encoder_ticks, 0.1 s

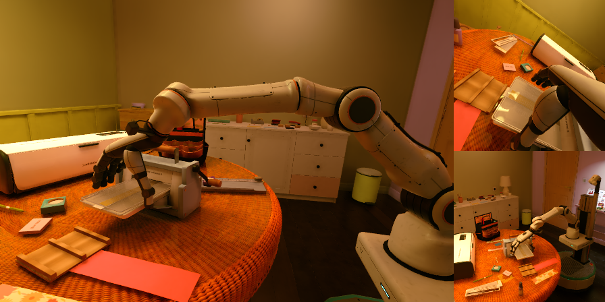R joints -12 44 53 -34 53 23, 888 143 90, 8 6 -99, 96 -26 7, 136, tips 21 -27 168, 30 160 170, 6 161 171, -18 161 166, -40 158 139. Torso joints 285. Base. Camera 517 655 363, 17 -96 -24, -98 -19 5
1912,2548,2653,1663,2653,2314,136,21,-27,168,30,160,170,6,161,171,-18,161,166,-40,158,139,285,0,0,2048

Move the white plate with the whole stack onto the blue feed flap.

1871,2540,2676,1575,2614,2416,136,21,-27,168,30,160,170,6,161,171,-18,161,166,-40,157,139,285,0,0,2048
